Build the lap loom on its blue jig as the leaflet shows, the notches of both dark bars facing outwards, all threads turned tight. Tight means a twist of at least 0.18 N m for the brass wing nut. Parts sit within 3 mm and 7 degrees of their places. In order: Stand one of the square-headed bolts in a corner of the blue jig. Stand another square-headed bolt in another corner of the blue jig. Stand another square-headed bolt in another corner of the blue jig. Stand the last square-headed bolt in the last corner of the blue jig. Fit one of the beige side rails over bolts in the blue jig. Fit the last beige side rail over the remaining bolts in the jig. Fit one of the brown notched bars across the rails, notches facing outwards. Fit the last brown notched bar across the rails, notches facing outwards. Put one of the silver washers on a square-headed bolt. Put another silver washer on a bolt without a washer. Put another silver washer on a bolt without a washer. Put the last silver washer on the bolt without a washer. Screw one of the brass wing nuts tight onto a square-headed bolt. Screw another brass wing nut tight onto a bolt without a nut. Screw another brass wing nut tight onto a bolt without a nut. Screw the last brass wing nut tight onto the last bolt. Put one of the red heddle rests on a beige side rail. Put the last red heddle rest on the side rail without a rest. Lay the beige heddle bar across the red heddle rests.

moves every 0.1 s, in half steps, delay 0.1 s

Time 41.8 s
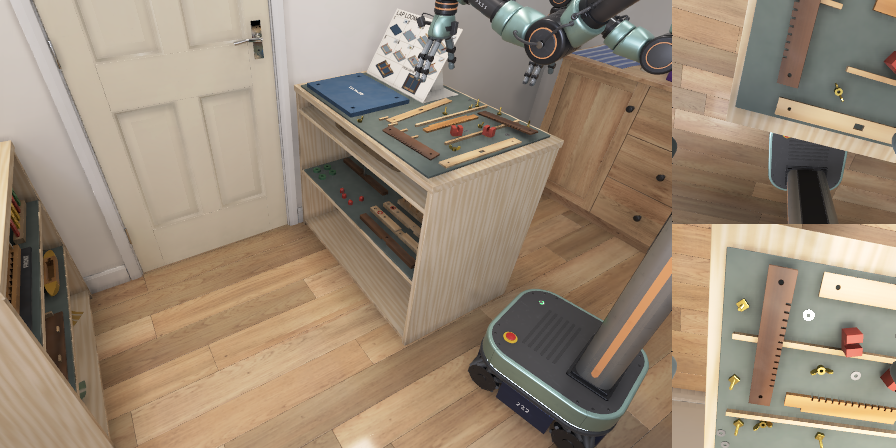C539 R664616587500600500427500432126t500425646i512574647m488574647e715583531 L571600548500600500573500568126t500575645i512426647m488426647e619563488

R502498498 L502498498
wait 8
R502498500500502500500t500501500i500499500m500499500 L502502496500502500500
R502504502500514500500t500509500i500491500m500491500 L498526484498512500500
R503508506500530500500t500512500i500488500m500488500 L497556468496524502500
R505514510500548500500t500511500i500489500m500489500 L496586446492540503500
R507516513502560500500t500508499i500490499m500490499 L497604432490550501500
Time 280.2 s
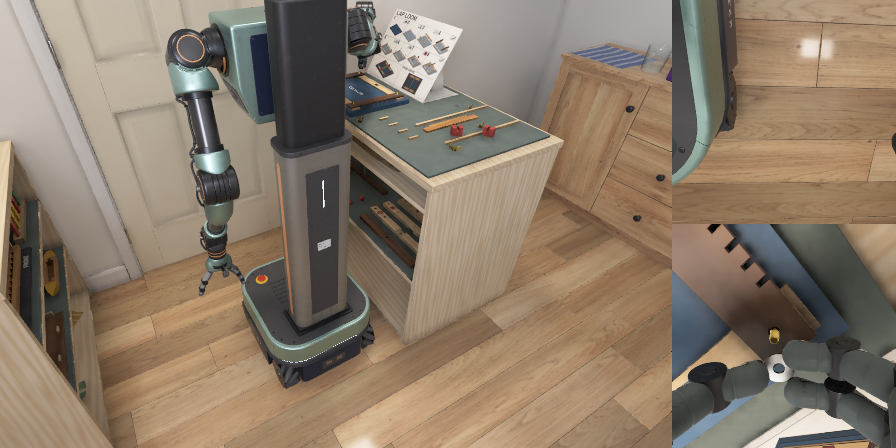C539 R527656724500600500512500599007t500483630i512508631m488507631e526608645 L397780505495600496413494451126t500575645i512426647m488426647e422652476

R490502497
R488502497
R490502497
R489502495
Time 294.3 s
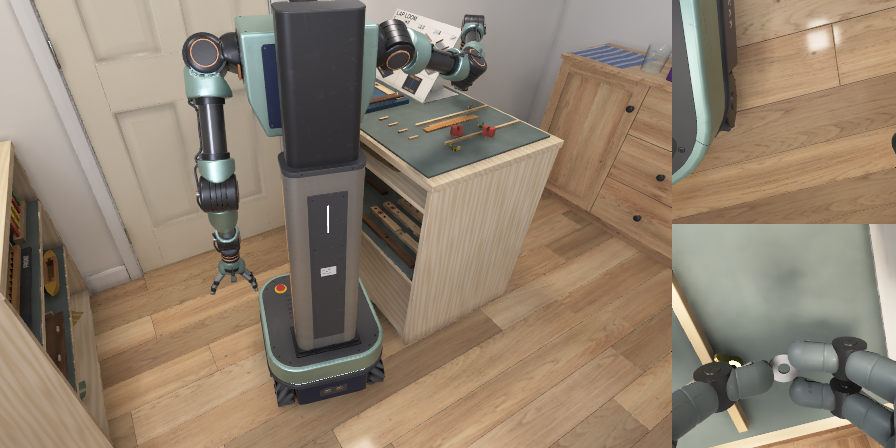C539 R620653651499600500473499596007t500486630i512510631m488510631e599607575 L409780502494600498403494477126t500575645i512426647m488426647e425652466

B496514479
B493525464
B490535450
B488542439
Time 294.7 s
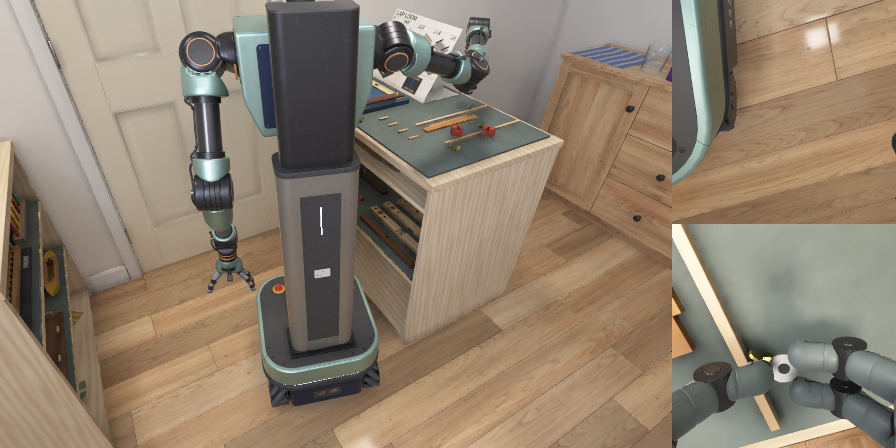C539 R624654641499600500479500598007t500486629i512510631m488510631e599607566 L405779503494600498402493482126t500575645i512426647m488426647e419652467

B487548431
B487552425
B487553423
B487552423
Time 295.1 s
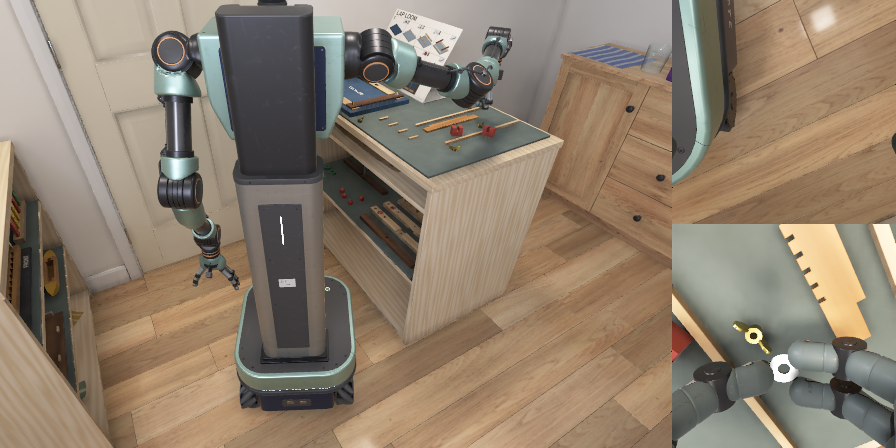C539 R630653602499600501497499600007t500486629i512510631m488510631e592607533 L389780508494600500400494501126t500575645i512426647m488426647e396652470

B488547430
B489541438
B491534450
B493526462
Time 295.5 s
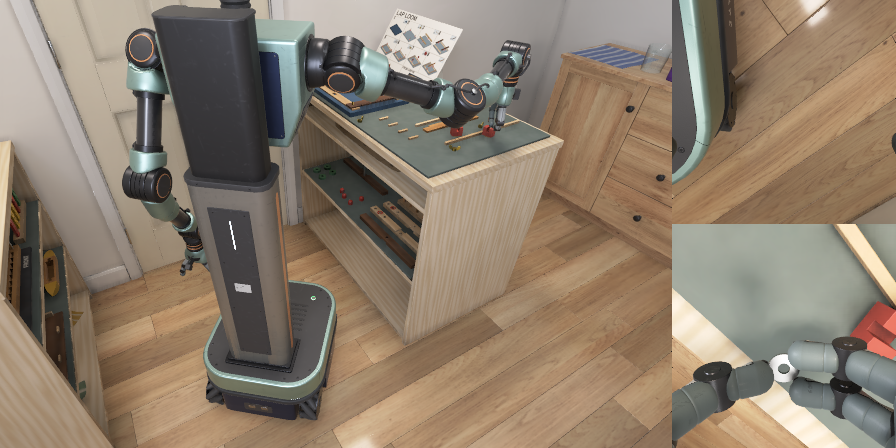C539 R629652560500600501518499598007t500486630i512510631m488510631e578607501 L374780517494600501402494521126t500575645i512426647m488426647e374652479

B496514478
hold
hold
hold
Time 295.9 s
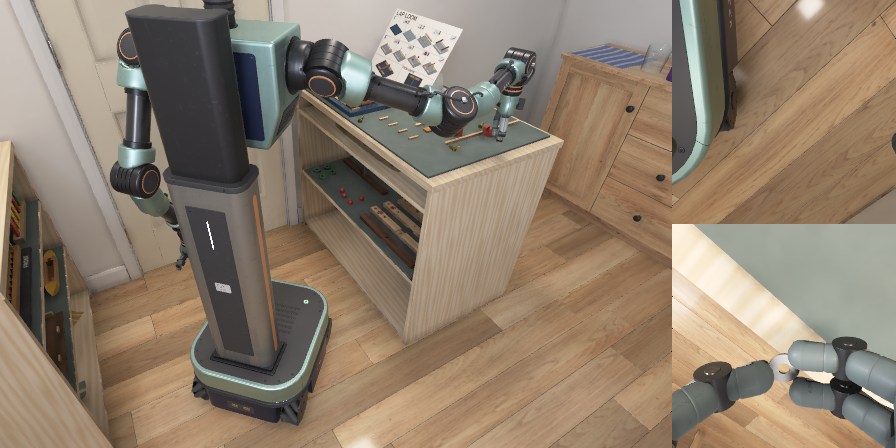C539 R627652545500600501525499597007t500486630i512510631m488510631e571607490 L369780522494600501404494528126t500575645i512426647m488426647e366652483

hold
R494494499
hold
hold
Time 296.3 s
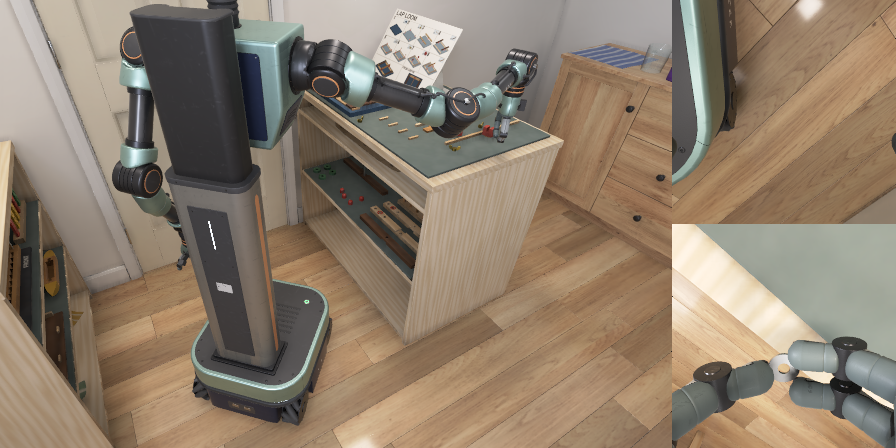C539 R627653546500600501525499597007t500486630i512510631m488510631e572607490 L370780522494600501404494528126t500575645i512426647m488426647e366652483

hold
hold
hold
R486496524500496500500
